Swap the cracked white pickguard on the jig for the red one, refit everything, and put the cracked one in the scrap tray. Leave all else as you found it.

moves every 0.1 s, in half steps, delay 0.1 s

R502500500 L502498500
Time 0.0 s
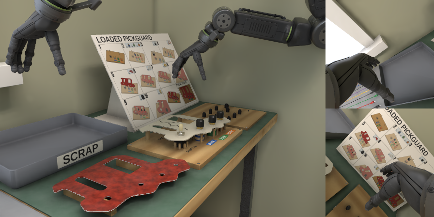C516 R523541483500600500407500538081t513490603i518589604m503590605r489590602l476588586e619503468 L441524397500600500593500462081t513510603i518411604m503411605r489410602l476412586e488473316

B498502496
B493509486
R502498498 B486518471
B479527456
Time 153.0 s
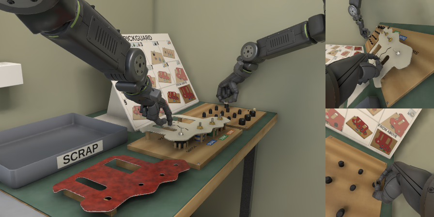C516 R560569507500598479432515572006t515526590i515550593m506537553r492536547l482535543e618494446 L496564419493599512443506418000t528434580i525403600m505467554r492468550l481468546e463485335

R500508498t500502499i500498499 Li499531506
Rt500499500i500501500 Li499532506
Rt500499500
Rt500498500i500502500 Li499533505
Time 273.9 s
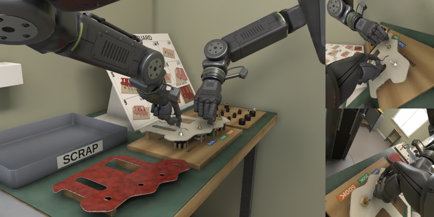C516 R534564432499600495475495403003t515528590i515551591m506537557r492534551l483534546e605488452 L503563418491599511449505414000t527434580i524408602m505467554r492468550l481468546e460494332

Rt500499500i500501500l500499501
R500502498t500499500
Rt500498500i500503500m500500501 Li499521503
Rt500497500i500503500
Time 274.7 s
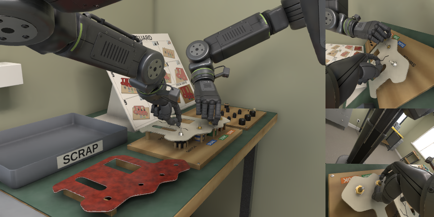C516 R534564432501600493512493401010t515523590i515554590m506537558r492534552l482533547e592490448 L503563418491599511449505414000t527434580i524408601m505467554r492468550l481468546e460494332

R500500502500544500500t500504499i500498500m499500503e537492512
R498498504500586500500t500501500i500499500m500500502
R500496502500620500500t500503499i500497499e606480527
R502496502500638500500t500499501i500501501
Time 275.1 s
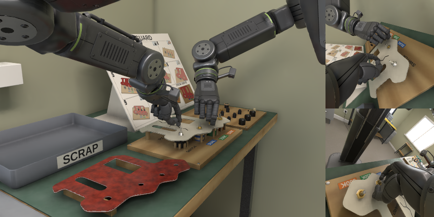C516 R534565432500600494487494401008t515525590i515554591m505536562r492534555l482533550e597489450 L503563418491599511449505414000t527434580i524408601m505467554r492468550l481468546e461494333

R502496502500646502500e600450520 Li500523505
R502498502500642504500t500501501i500498501
R500498500498606504500t500501500i500499500
R500498498498554504500t500504498i500496498m500500499r500500499l500500499 Li500522505
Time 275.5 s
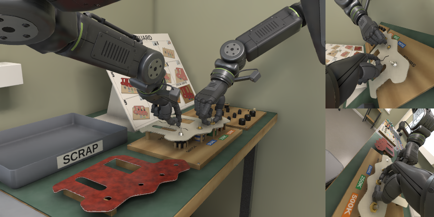C516 R534565433497600498423496436007t515525591i515553592m505536562r492534555l482533550e612482453 L503563418491599511449505414000t527434580i524408602m505467554r492468550l481468546e460494332

R498496496498482502500t501507497i501493497m500500497r500500498l500500498e506520499
R498496496498422500500t501509496i502491496r500500497l501500498
R498498498498382500500i501494497m500500497l501500498e451566489
R498500498496362500500t501509496i501494497m500500497r500500498l501501498 Li500521504
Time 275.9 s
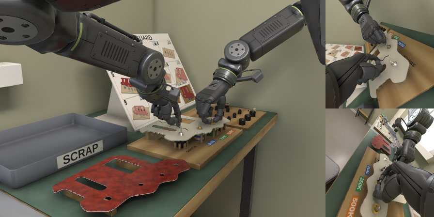C516 R534564433496600497428495431003t515527590i516550590m506536559r492534553l482533548e613481453 L503563418491599511449505414000t527434580i524408602m505467554r492468550l481468546e460494332

R498500498496354502500i501493497r500500498l500500498
R500500496496358502500t500506497i501494498e379528469
R500500496496396500500t500502499i500498499m500500501r500500501l500500501
R500500498498446500500t500499500i500501500
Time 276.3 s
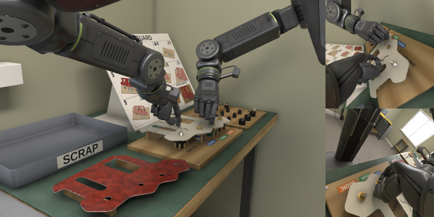C516 R534564432499600494493494400003t515528590i515551591m506536557r492534551l482533546e600489450 L503563418491599511449505414000t527434580i524408602m505467554r492468550l481468546e460494332

R500500500500518500500t500499500
R500500502502576500500t500498500i500502500e566492519
R502498502502618500500i500502500
R502496500500638500500e614470524
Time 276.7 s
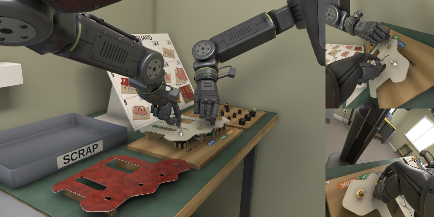C516 R534564432500600494495494400005t515526590i515552590m506536558r492534552l482533547e597489450 L503563418491599511449505414000t527434580i524407602m505467554r492468550l481468546e460494332

R502498502500646502500m500500501r500500501
R502500502498642502500t500502500i500499501m500500504r500500503l500499503e565426515
R502498502498606504500t500501500i500500501
R502498500498556504500t500504498i500497499m500500502r499500501l500500501
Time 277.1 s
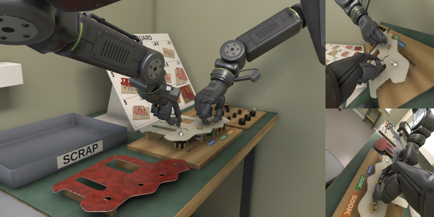C516 R534565433497600498423496436006t515526590i515553591m506536560r492534554l482533549e612483453 L503563418491599511449505414000t527434580i524408602m505467554r492468550l481468546e460494332

R500496498498484502500t501507497i501494497m500500498r500500498l500500498
R498496496498422500500t501509496i501492496l501500498e489562493 Li500521504
R498498498498382500500i501494498m500500497r500500498l501500498
R498500498498360500500t501509497m500500497r500500498l501500498e414558481
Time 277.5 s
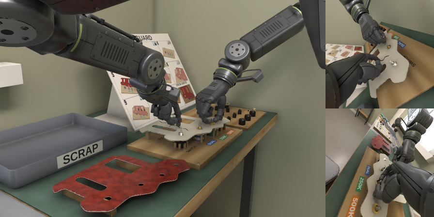C516 R534564433496600497427495431003t515527590i515551590m506536559r492534553l482533548e614481453 L503563418491599511449505414000t527434580i524408602m505467554r492468550l481468546e460495332

R498502498496354502500i501493497r500500498
R498502496496358500500t500507497i501494498e371520468
R500502496496396500500t500502499i500498499m500500501r500500501
R500502498498446500500t500499500i500501500l500500501
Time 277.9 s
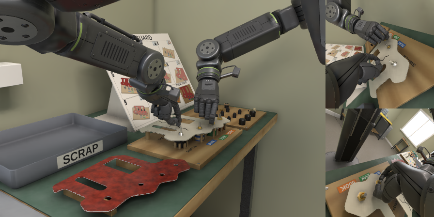C516 R534564432499600494485494401003t515528590i515551591m506536557r492534551l483533546e600489450 L503563418491599511449505414000t527434580i524408602m505467554r492468550l481468546e460494333

R500502500500516500500t500498500e512494503
R500500500502576500500t500498500i500503500
R502498500502618500500i500502500e602478527
R504496500500640500500
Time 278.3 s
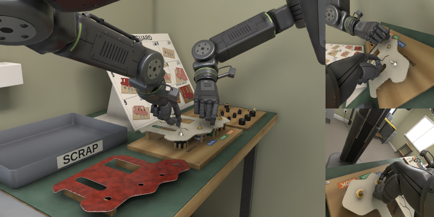C516 R533564432499600494487494401006t515526590i515553590m506536558r492534552l483533547e597489450 L503563418491599511449505414000t527434580i524408602m505467554r492468550l481468546e460494332

R504498502500648502500e600450520
R502498504498642504500i500499501m500500504r500500503l500500503
R502498502498606504500t500501500i500500501
R500496500496554504500t500504499i500497499m500500502r499500501l500500501
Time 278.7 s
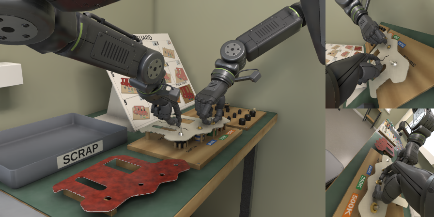C516 R534565433497600498423496436006t515525590i515553591m506536560r492533554l482533549e612482453 L503563418491599511449505414000t527434580i524408602m505467554r492468550l481468546e460494332

R498496496498482502500t501508497i501494497m500500498r500500498l500500498e504522498
R498496496498422500500t500500501i500499501m500500501r500500501l500500501
R498498498498382500500t500502499i500499500m500500501r500500501l500500501e449568489
R498500498498360502500t500504498i500498499m500500499r500501499l500501499
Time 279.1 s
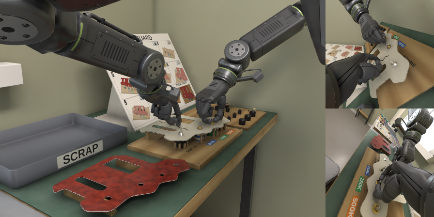C516 R534564433496600497427495431004t515527590i515551591m506536561r492533555l482533549e613481453 L503563418491599511449505414000t527434580i524408602m505467554r492468550l481468546e460494332

R498502498496352502500t500503499r500500498l500500498e386540474
R498502496496358502500i500497499
R500502496496394500500t500501500i500499500m500500501r500500501l500500501
R500500498498446500500t500499500i500500501m500500502r500500502
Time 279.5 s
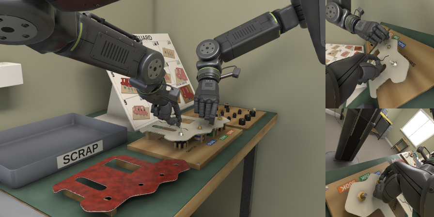C516 R534564432499600494493494400003t515528590i515551590m506536560r492533553l482533548e600489450 L503563418491599511449505414000t527434580i524408602m505467554r492468550l481468546e460494333

R500500500500516498500t500498500i500502500e510498503
R500500500500576500500i500502500l500500501
R502498500500618500500e602480527
R502496500500638502500
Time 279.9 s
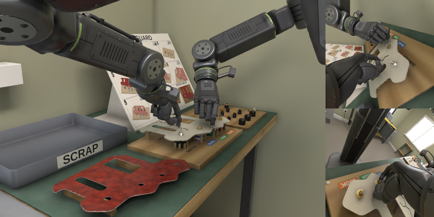C516 R534564432500600494494494400006t515526590i515553590m506536561r492534555l482533549e597489450 L503563418491599511449505414000t527434580i524408602m505467554r492468550l481468546e460494333

R504496502500646502500e600448520
R502500502498642502500t500502501i500499501m500500501
R502498502498606504500t500501500i500500501
R500498500498554504500t500504499i500497499m500500499r500500499l501500499
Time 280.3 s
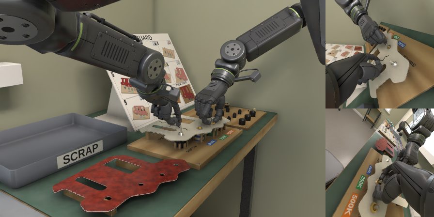C516 R534565433497600498423496436006t515526590i515553591m506536562r492534555l482533550e612483453 L503563418491599511449505414000t527434580i524408602m505467554r492468550l481468546e460494332

R498496498498482502500t501507497i501494497m500500497r500500497l501500498e506520499
R498496496498422500500t501509496i501492496
R498498496498382500500t501509496m500500497l500500498e451566489
R498498498496362502500i501494498m500500497r500500498l500500498
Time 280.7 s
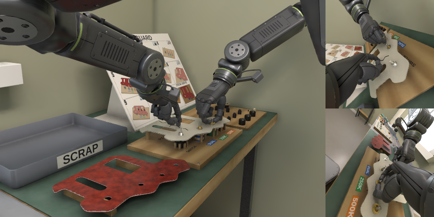C516 R534564433497600497428495431003t515528590i515551590m506536559r492533553l482533548e613482453 L503563418491599511449505414000t527434580i524408602m505467554r492468550l481468546e460494332

R498500498496354502500r500500498
R500500496496360500500t501506498i501495499e375522469
R500500496498396500500t500502499i500498499m500500501r500500501
R500500498498446498500t500499500i500500499l500500501
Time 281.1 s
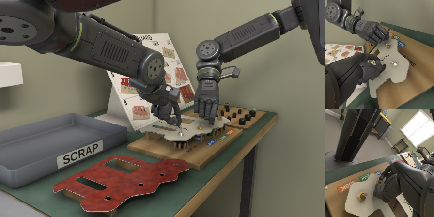C516 R534564432499600494493494400002t515529590i515551590m506536557r492533551l482533546e600489450 L503563418491599511449505414000t527434580i524408602m505467554r492468550l481468546e460494332

R500500500500516500500t500498500i500502500e512492503
R500500502502576500500
R502498502502618500500t500499500e604478527
R504498500500640500500
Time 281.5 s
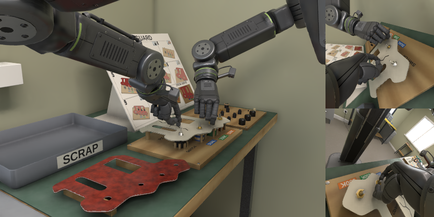C516 R534564432499600494487494401005t515526590i515552590m506536558r492533552l482533547e597489450 L503563418491599511449505414000t527434580i524408602m505467554r492468550l481468546e460494333

R504498502500648502500e602452521
R502498502500642502500t500503500i500499501m499500504r500500503l500500503
R502498502498606504500i500500501
R500496500496554504500t500506498i500496499m500500502r499501501l500500501
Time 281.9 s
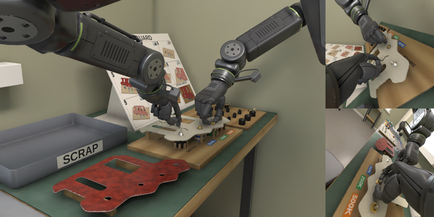C516 R534565433497600498423496436005t515527590i515553591m505536560r492533554l482533549e612482453 L503563418491599511449505414000t527434580i524408602m505467554r492468550l481468546e460494332

R498496496496482504500t501509496i501493497m500500498r500500498l500500498e506520499
R496496496498422502500i501493496l501500498
R498498496500382500500t501509496i501493497m500500497r500500498l501501498
R498500498498362500500m500500497r500500498l501501498e411554483
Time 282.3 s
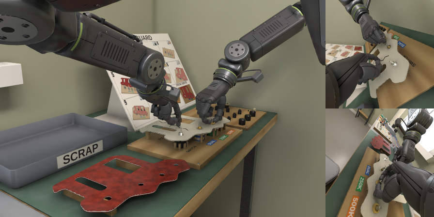C516 R534564433496600497423494437002t514529590i515551590m505536559r492533553l482533548e613481453 L503563418491599511449505414000t527434580i524408602m505467554r492468550l481468546e460494332

R498500496498354500500r500500498
R498500496496358500500t501507497i501495498
R500500496496394500500t500502499i500498499m500500501r500500501
Rt500499500i500501500l500500501
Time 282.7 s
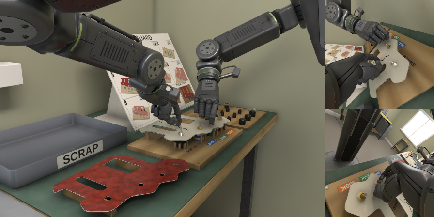C516 R534564432500600494493494400002t514529590i515551590m505536557r492533551l483534546e600489451 L503563418491599511449505414000t527434580i524408602m505467554r492468550l481468546e460494332

Rt500498500
Rt500498500i500503500
R500502500t500498500
Rt500497501i500503500
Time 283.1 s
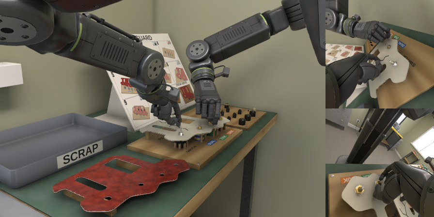C516 R534564432501600493511493401006t514526591i515553590m505536558r492534552l482534547e593490448 L503563418491599511449505414000t527434580i524408602m505467554r492468550l481468546e460494332

hold
Rt500498499i499501500m500500501
R500500500500508500500t500501499i499499500m500500502r500500501l500500501
R500498502502544500500e539490512
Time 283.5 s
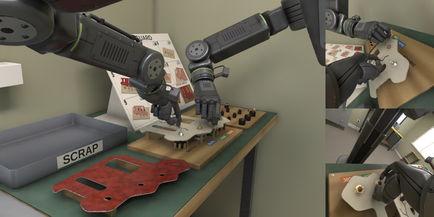C516 R534564432501600493512493401009t514524591i515555590m505536558r492534552l482534547e592490448 L503563418491599511449505414000t527434580i524408602m505467554r492468550l481468546e460494332

R500498502502586500500t500501500i500500501m500500502r500500502l500499502
R502496502502620500500m500500502l500499502e608478527
R502496500500638502500t500499500m500501502r500500502e614466526 Li499521505
R502496502500646502500m500501502
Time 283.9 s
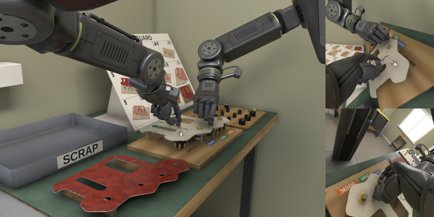C516 R534565432499600495470495405008t514525590i515555591m505536561r492533554l482533549e601489451 L503563418491599511449505414000t527434580i524408602m505467554r492468550l481468546e461494333

R502498502498642504500t500502500i500498500l500500501
R500498502497606506500t500501500i500499500
R500498500497554506500t501504499i501496499m500500499r500500499l500500499 Li500520504
R498496498498482504500t500503500i500496500m500500501r499500500l501500500e504518498
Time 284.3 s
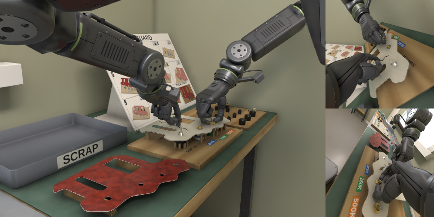C516 R534564433495600498416495445007t514525590i515554591m505537562r492533555l482533550e613480453 L503563418491599511449505414000t527434580i524408602m505467554r492468550l481468546e460494332

R498496496498422500500t500502499i500497499m500499500
R498498496498382500500t501504498i501496498m500500498r500501498l500500498e447564488
R498498498496362500500t501507496i502493496m500500497r500500497l500500498
R498500498496354500500m500500497e386538474
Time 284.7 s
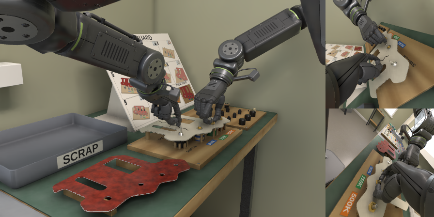C516 R534564433497600496441495419003t515528590i515551591m505536561r492534554l482533549e612485453 L503563418491599511449505414000t527434580i524408602m505467554r492468550l481468546e460494332

R500500496496358500500t501506498i501494498r500500499l501500499e375520469
R500500496498396500500t501502500i500498500m500500501r500500501l501500500
R500500498498446500500t500499500i499501500l500500501
R502500500500518500500t500498500i499502500e512494505
